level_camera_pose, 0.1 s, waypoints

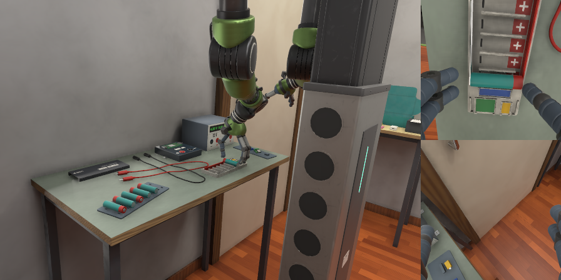R 313 187 1398, -12 65 75, 99 0 17, 126, tips 0 -75 146, 12 74 147, -12 74 147. L 103 361 1087, 0 100 -1, -75 0 66, 72, tips 0 45 145, 12 -44 146, -12 -44 147. Base. Camera 404, 1 27 96, 100 -5 0
R578547599488565575599500517126t500500500i500500500m500500500 L526590522500600499425500566072t500500500i500500500m500500500 B500500500

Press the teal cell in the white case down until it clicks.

L532590516500600499425500566072t500499500i500499500m500499500
